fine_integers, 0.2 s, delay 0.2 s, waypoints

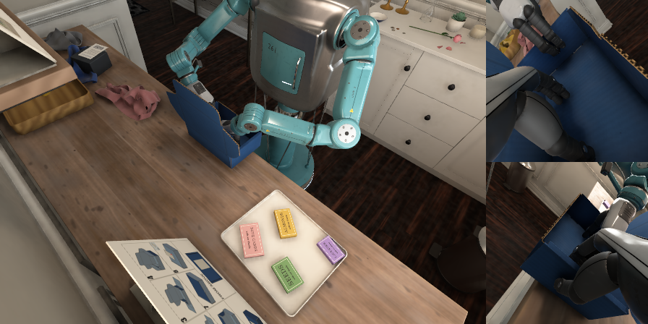R 434 -109 846, 0 3 -100, 0 100 3, 4, tips 16 40 122, 20 58 123, 4 60 123. L 468 37 817, 7 -1 -100, -16 99 -2, 80, tips 15 2 124, 21 -93 125, 4 -93 125. Base. Camera 910 531 1575, -45 -41 -80, -70 71 3
43368,-10898,84551,15,31382,508,430,1592,3960,12212,2014,5826,12348,440,5953,12327,46806,3741,81715,-2498,30575,-199,8046,1475,204,12419,2116,-9347,12550,381,-9337,12507,0,0,0

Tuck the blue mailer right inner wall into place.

43398,-10785,85328,-3,31352,710,59,1895,6596,10921,2038,4436,11857,421,5248,12038,46725,3954,80894,-2353,30652,-104,7663,1496,-120,12493,2145,-9261,12520,383,-9242,12517,-20,4,1
